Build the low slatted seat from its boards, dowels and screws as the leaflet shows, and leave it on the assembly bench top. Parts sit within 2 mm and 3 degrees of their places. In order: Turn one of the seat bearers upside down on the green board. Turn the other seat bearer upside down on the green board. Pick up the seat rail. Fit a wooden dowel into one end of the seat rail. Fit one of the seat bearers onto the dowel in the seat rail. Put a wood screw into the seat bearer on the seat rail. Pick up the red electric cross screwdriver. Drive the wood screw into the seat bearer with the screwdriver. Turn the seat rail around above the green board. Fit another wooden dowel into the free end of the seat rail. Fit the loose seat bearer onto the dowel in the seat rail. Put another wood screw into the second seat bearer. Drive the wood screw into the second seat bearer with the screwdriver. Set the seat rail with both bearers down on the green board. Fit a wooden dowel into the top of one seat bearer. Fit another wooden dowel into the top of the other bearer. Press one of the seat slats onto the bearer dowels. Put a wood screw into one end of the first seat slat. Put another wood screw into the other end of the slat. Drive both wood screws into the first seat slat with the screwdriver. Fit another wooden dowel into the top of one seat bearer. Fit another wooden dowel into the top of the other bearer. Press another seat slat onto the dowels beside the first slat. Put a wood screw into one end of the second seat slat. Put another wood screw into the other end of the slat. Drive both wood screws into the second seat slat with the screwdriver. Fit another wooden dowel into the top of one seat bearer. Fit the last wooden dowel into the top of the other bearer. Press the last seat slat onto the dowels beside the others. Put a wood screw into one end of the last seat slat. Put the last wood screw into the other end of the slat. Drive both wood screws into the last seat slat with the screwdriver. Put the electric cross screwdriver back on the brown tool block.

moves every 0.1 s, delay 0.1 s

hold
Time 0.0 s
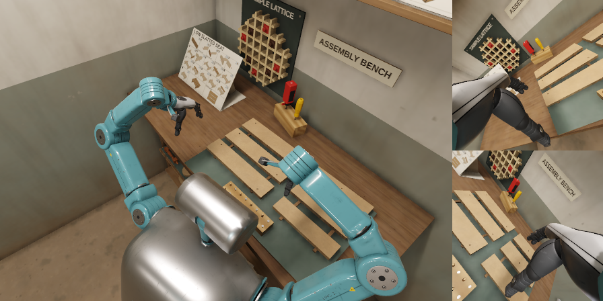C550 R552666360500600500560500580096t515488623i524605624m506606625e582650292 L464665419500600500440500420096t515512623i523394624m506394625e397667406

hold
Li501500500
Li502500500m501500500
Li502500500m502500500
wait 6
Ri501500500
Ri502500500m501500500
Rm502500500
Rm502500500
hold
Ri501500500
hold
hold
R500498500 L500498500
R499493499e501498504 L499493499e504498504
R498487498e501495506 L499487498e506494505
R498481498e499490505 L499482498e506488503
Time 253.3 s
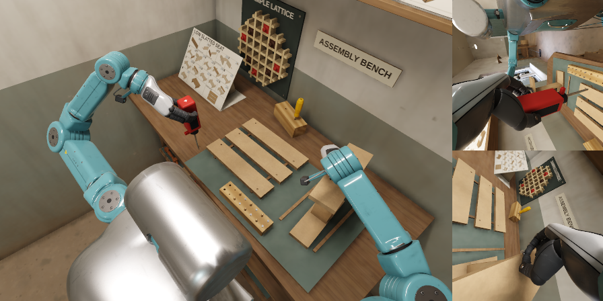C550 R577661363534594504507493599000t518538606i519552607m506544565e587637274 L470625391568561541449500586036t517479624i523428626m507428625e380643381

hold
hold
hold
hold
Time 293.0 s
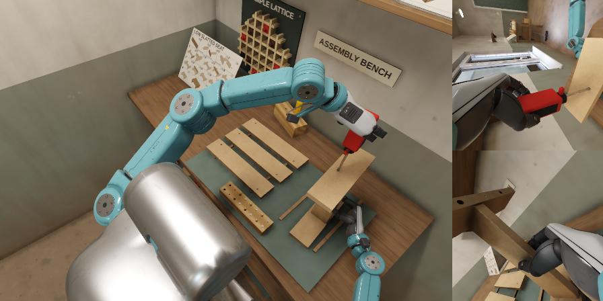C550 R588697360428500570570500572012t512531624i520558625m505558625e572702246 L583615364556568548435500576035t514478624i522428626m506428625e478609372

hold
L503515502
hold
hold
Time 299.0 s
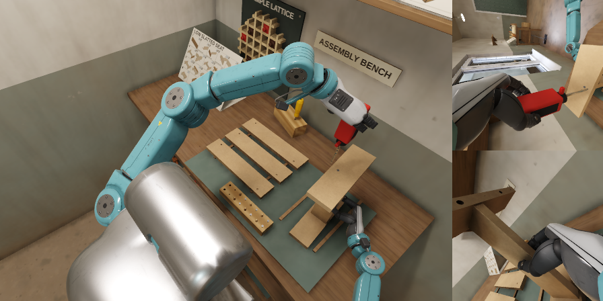C550 R588697360428500570570500572012t513531624i520558625m505558625e572702245 L573608367556568547437499578036t516479624i523428626m507428625e471605375

L441498514501503499500
L440504514500502499500
R500501500 L440509514500502499500e444515524
R500494500 L441512514500502499500e443518520
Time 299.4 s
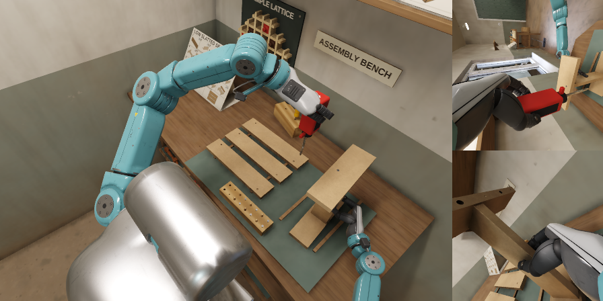C550 R588697360428500570570500572012t513531624i520558625m505558625e572702246 L550606372560566545440499580036t516479624i523428626m507428625e449607388

R501485501499500499500e511488496 L441513514500502499500e444521515
R502476502496500497500 L441514513500502500500e445524511
R502473502492499493500 L440515513501502500500e446526506
R503476502488499490500 L440516513501502500500e446528501
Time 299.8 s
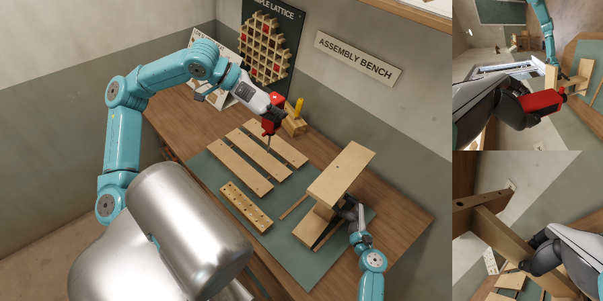C550 R588693361428503570570500572012t512531624i520558625m505558625e576697244 L525612378562564544442500582036t516479624i523428626m507429625e426616395

R504481502486499487500 L441516513500502499500e446530496
R505486502484499486500 L442515514500502499500e448530491
R505489503484499485500 L442514513500502500500e450529486
R505492503483500485500 L445513512500502500500e455528483
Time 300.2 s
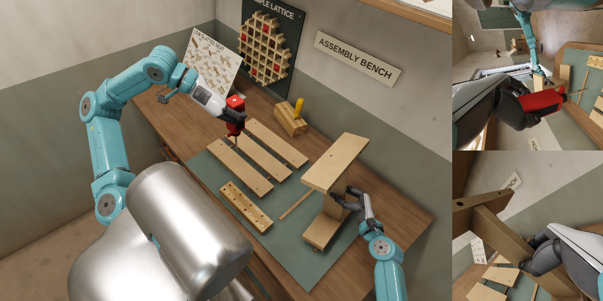C550 R589686362430529565569503573012t512531624i520558625m505558625e588680243 L501618383565563543445500583036t516479624i523428626m507429625e403629393

R505494503483500484500 L450512511500502500500e460524480
R504496503484500484500 L457509510500502500500
R503499503484500484500 L463506508
R502503503484501484500 L470505507500501500500
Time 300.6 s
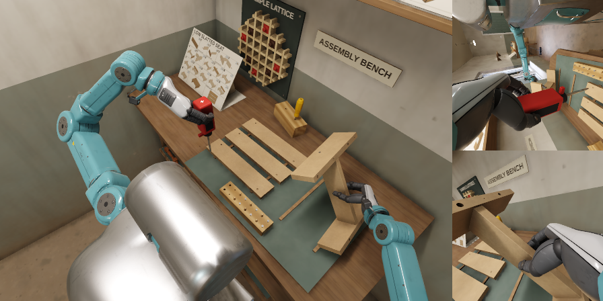C550 R592686363440559554569504572012t512531624i520558625m505558625e592667247 L480623388567562541447500585036t516479624i523428626m507429625e386639385

R502506503484501484500 L476504506
R499509502484501484500 L486502503
R497511501484501484500 L495500500501500500500
R495514501484501484500
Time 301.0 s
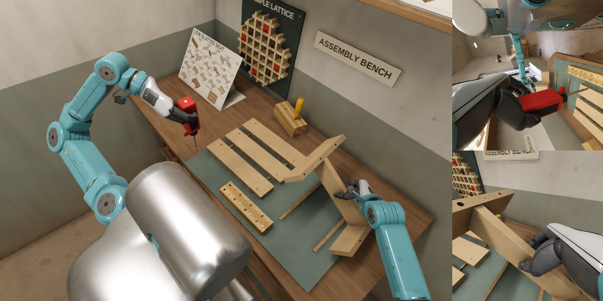C550 R593690363457582538571505570012t512531624i520558625m505558625e593661255 L470625390567562541448500585036t516479624i523428626m507429625e380643381

R493516500484501483500 L500499500500500500500
R492518499485501483500 L499499500
R491519499486501484500
R491521499487501486500
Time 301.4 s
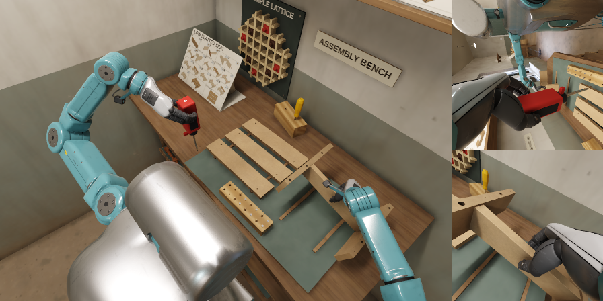C550 R591698363479596519573503568012t513531624i520558625m505558625e591658264 L470625390567562541448500585036t516479624i523428626m507429625e380643381

R492521500488501487500e493497520
R494523500491501490500
R496524499494500494500
R498522499497500497500
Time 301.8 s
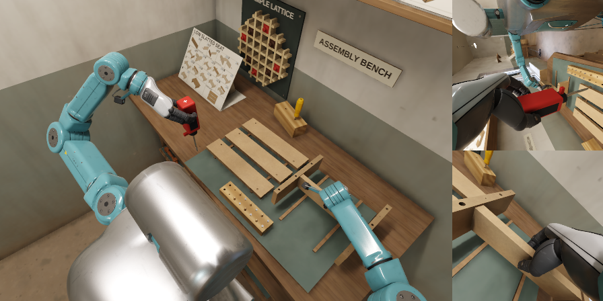C550 R589708362498600502575500566012t513531624i520558625m505558625e588658272 L470625390567562541448500585036t516479624i523428626m507429625e380643381

R500516499
R499508500
hold
hold
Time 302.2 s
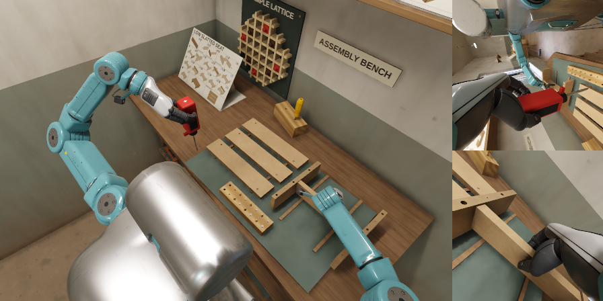C550 R589716362500600500575500566012t513531624i520558625m505558625e587662274 L470625390567562541448500585036t516479624i523428626m507429625e380643381

hold
hold
hold
hold
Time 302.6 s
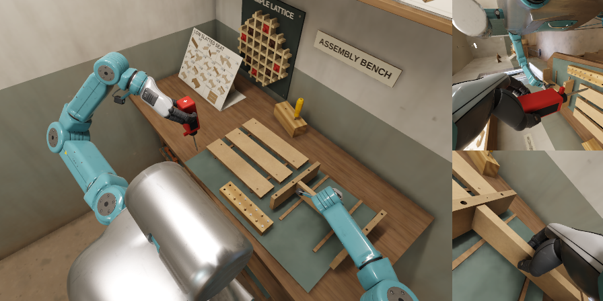C550 R588716362500600500575500566012t513531624i520558625m505558625e587662274 L470625390567562541448500585036t516479624i523428626m507429625e380643381

hold
hold
R500497499
hold
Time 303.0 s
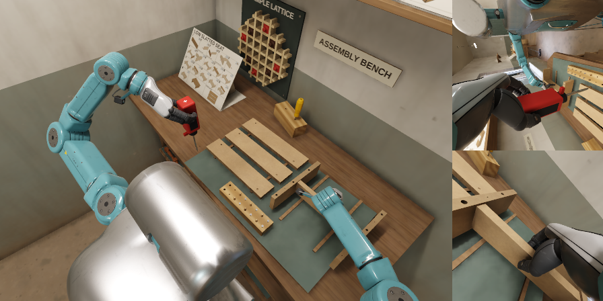C550 R588716362500600500575500566012t513531624i520558625m505558625e587662274 L470625390567562541448500585036t516479624i523428626m507429625e380643381

hold
R499497500
hold
hold
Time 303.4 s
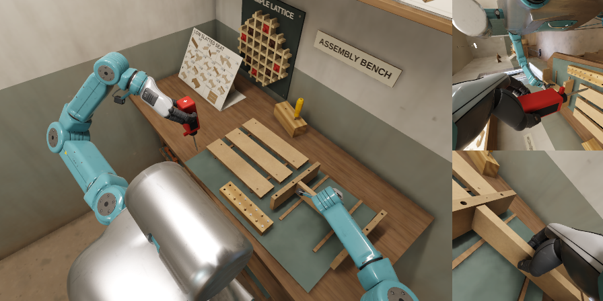C550 R589716362500600500575500566012t513531624i520558625m505558625e587662273 L470625390567562541448500585036t516479624i523428626m507429625e380643381

R498506500
R497514501
R497517500
R499511500
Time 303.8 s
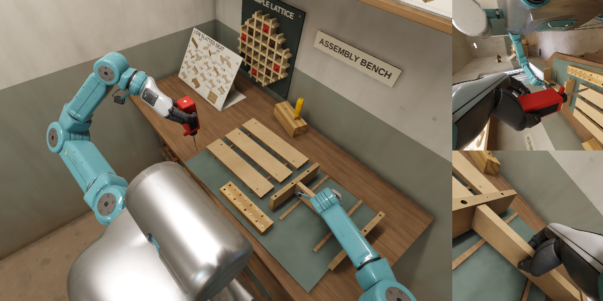C550 R588720362500600500575500566012t513531624i520558625m505558625e586663274 L470625390567562541448500585036t516479624i523428626m507429625e380643381

R500504500
R500500499
hold
hold
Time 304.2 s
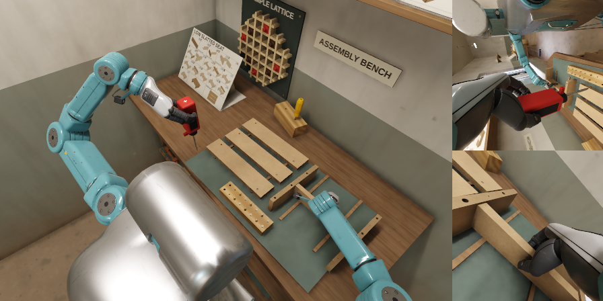C550 R588723362500600500575500567012t514531624i520558625m505558625e586665274 L470625390567562541448500585036t516479624i523428626m507429625e380643381

hold
hold
hold
hold
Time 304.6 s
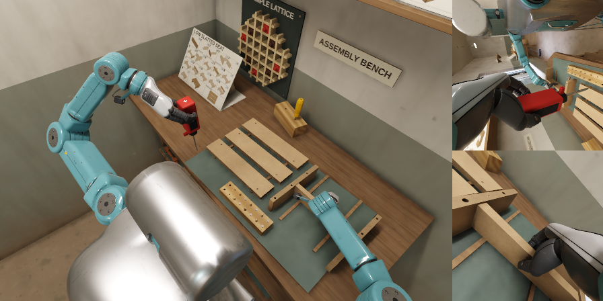C550 R588723362500600500575500566012t514531624i520558625m505558625e586665274 L470625390567562541448500585036t516479624i523428626m507429625e380643381

R500499500
Rt504535484m500485492
hold
hold
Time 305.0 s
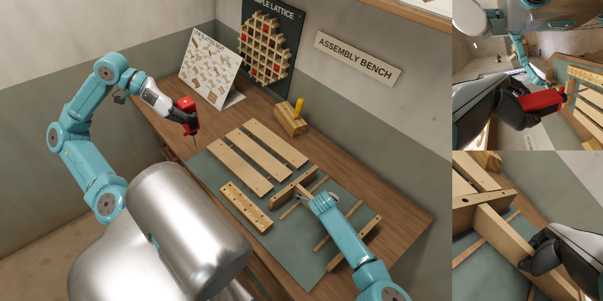C550 R588723362500600500575500566012t513531624i520558625m505558625e586665274 L470625390567562541448500585036t516479624i523428626m507429625e380643381

hold
hold
hold
hold
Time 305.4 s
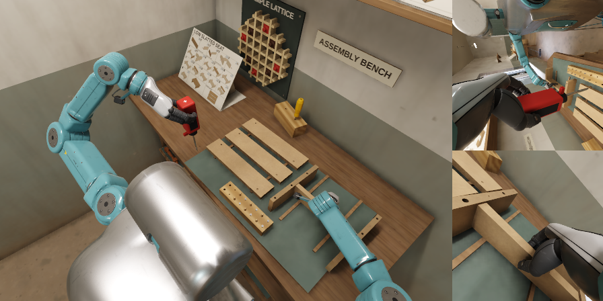C550 R588723362500600500575500566012t513531624i520558625m505558625e586665274 L470625390567562541448500585036t516479624i523428626m507429625e380643381

hold
hold
hold
hold
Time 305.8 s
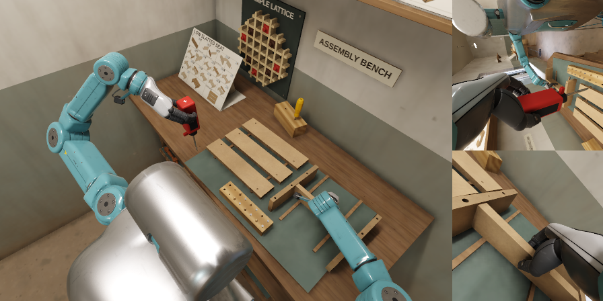C550 R588723362500600500575500566012t513531624i520558625m505558625e586665274 L470625390567562541448500585036t516479624i523428626m507429625e380643381

hold
hold
hold
hold
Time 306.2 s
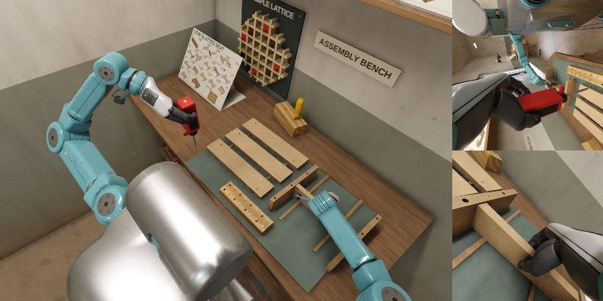C550 R588723362500600500575500566012t513531624i520558625m505558625e586665274 L470625390567562541448500585036t516479624i523428626m507429625e380643381

hold
hold
hold
hold
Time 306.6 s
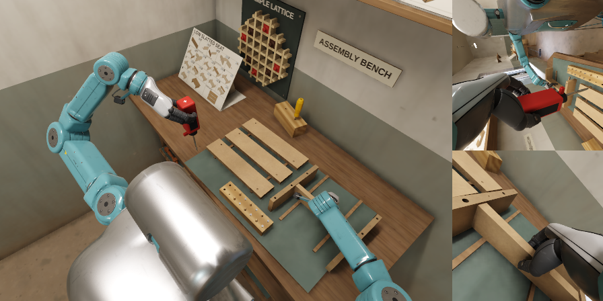C550 R588723362500600500575500566012t513531624i520558625m505558625e586665274 L470625390567562541448500585036t516479624i523428626m507429625e380643381

hold
hold
hold
hold
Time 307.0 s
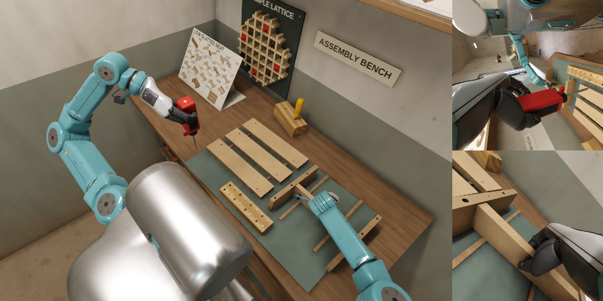C550 R588723362500600500575500566012t513531624i520558625m505558625e586665274 L470625390567562541448500585036t516479624i523428626m507429625e380643381

hold
hold
hold
hold
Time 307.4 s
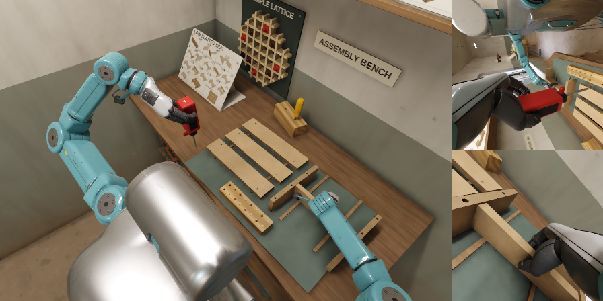C550 R588723362500600500575500566012t513531624i520558625m505558625e586665274 L470625390567562541448500585036t516479624i523428626m507429625e380643381

hold
hold
hold
hold
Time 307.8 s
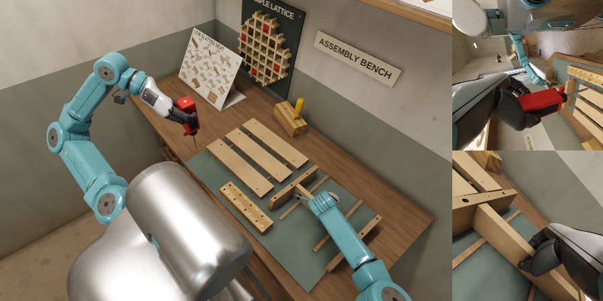C550 R588723362500600500575500566012t513531624i520558625m505558625e586665274 L470625390567562541448500585036t516479624i523428626m507429625e380643381

hold
hold
hold
hold
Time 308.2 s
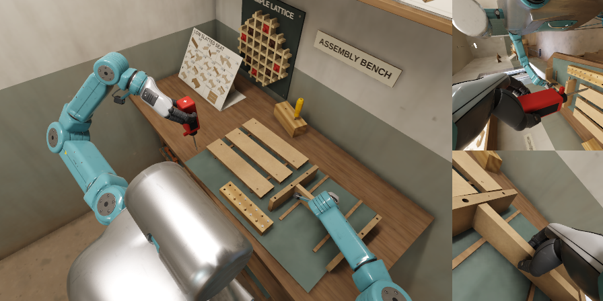C550 R588723362500600500575500566012t513531624i520558625m505558625e586665274 L470625390567562541448500585036t516479624i523428626m507429625e380643381

hold
hold
hold
hold
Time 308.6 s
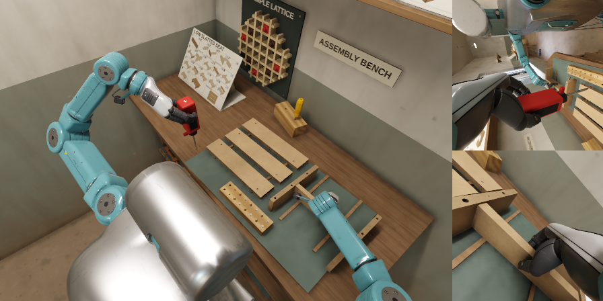C550 R588723362500600500575500566012t513531624i520558625m505558625e586665274 L470625390567562541448500585036t516479624i523428626m507429625e380643381

hold
hold
Rt503534484
hold
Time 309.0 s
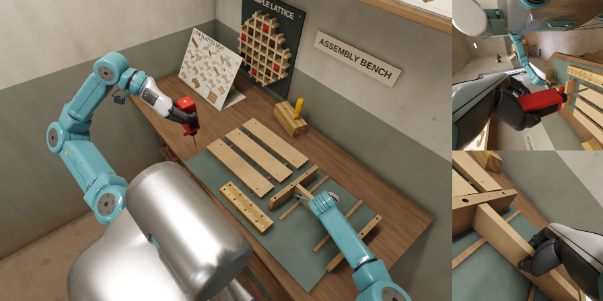C550 R588723362500600500575500566012t513531624i520558625m505558625e586665274 L470625390567562541448500585036t516479624i523428626m507429625e380643381

hold
hold
hold
hold
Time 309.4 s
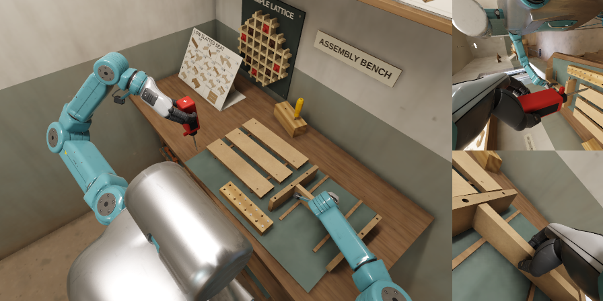C550 R588723362500600500575500566012t513531624i520558625m505558625e586665274 L470625390567562541448500585036t516479624i523428626m507429625e380643381

hold
hold
hold
hold
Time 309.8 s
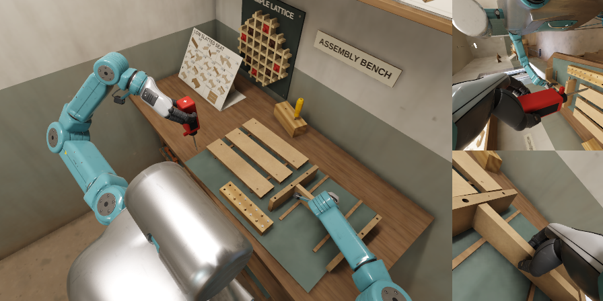C550 R588723362500600500575500566012t513531624i520558625m505558625e586665274 L470625390567562541448500585036t516479624i523428626m507429625e380643381

hold
hold
hold
hold
